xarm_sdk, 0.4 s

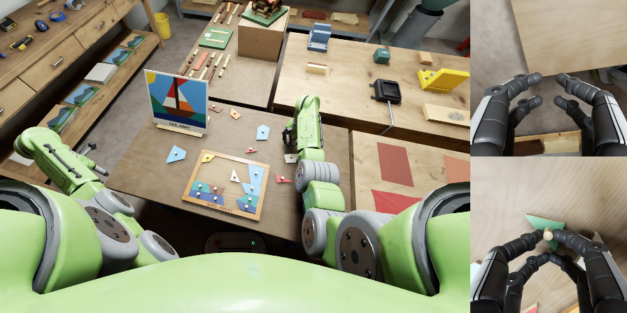R 584 -272 27, 0 0 -100, -90 -43 0, 9, tips 18 -13 147, 18 12 147, -18 7 146, -18 -5 146. L 362 554 109, 0 0 -100, -43 -90 0, 17, tips 18 17 146, 18 -16 146, -18 -16 146, -18 16 146. Base. Head 0 62. Camera 98 1 784, 47 0 -88, 0 -100 0
right.set_servo_cartesian([584.1, -272.1, 27.3, -179.9, 0.0, -64.6])
right.set_gripper_position(57)
right.move_thumb(18.4, -12.5, 146.7)
right.move_index(18.4, 12.0, 146.5)
right.move_middle(-18.4, 6.9, 145.9)
right.move_ring(-18.4, -5.4, 146.1)
left.set_servo_cartesian([361.6, 554.1, 109.3, -180.0, -0.2, -25.5])
left.set_gripper_position(116)
left.move_thumb(18.2, 16.8, 146.2)
left.move_index(18.4, -16.4, 146.2)
left.move_middle(-18.4, -16.1, 146.0)
left.move_ring(-18.4, 16.1, 146.2)
base.move(0.0, 0.0, 0.0)
head.move(0.3, 62.0)

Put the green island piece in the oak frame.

right.set_servo_cartesian([584.3, -271.5, 40.6, -179.9, 0.0, -64.6])
right.set_gripper_position(0)
right.move_thumb(18.4, -7.5, 144.9)
right.move_index(18.4, 3.2, 143.6)
right.move_middle(-18.4, 0.0, 143.1)
right.move_ring(-18.4, 1.4, 143.3)
left.set_servo_cartesian([361.7, 554.1, 109.3, -180.0, -0.2, -25.5])
left.set_gripper_position(117)
left.move_thumb(18.2, 16.6, 146.2)
left.move_middle(-18.4, -15.6, 146.0)
left.move_ring(-18.4, 15.7, 146.2)
base.move(0.1, 0.0, 0.0)
head.move(0.4, 61.8)
